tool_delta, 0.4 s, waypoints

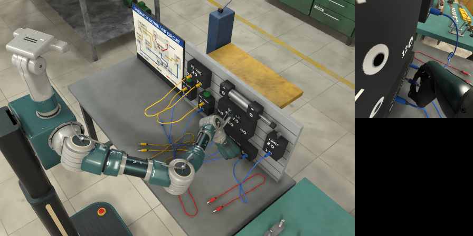R 255 1225 900, 22 90 37, 61 17 -77, 0, tips 18 36 106, 19 56 108, 7 46 62, -10 43 55, -22 42 51. Base. Camera 1277, 0 74 67, 100 0 0

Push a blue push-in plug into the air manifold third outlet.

R498500499500500500500t503520488i504482488m500500501r500500500l500500500 B500500500
